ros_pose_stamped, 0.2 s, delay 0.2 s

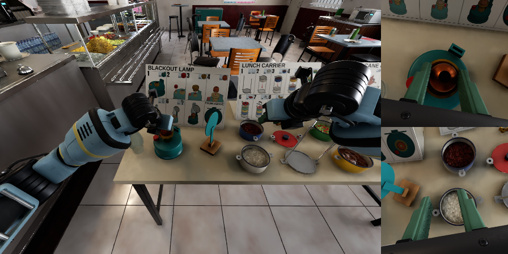R 511 -247 1075, 57 0 -82, 1 -100 1, 37. L 588 100 974, 56 -15 -81, -26 -96 0, 38. Base. Head 0 43. Camera 171 0 1368, 73 0 -69, 0 -100 0
right_pose: {position: {x: 0.5107, y: -0.2475, z: 1.0751}, orientation: {x: 0.954, y: 0.005, z: 0.301, w: 0.003}}
right_gripper: {position: 0.0366}
left_pose: {position: {x: 0.5875, y: 0.0995, z: 0.9740}, orientation: {x: 0.943, y: -0.127, z: 0.305, w: 0.040}}
left_gripper: {position: 0.0377}
base: {forward: 0.0000, left: 0.0000, turn_left: 0.000}
head: {pan: -0.002, tilt: 0.759}

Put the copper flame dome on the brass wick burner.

right_pose: {position: {x: 0.5107, y: -0.2476, z: 1.0750}, orientation: {x: 0.954, y: 0.005, z: 0.301, w: 0.003}}
left_pose: {position: {x: 0.5875, y: 0.0995, z: 0.9690}, orientation: {x: 0.943, y: -0.127, z: 0.305, w: 0.040}}
left_gripper: {position: 0.0277}
base: {forward: -0.0001, left: 0.0001, turn_left: 0.000}
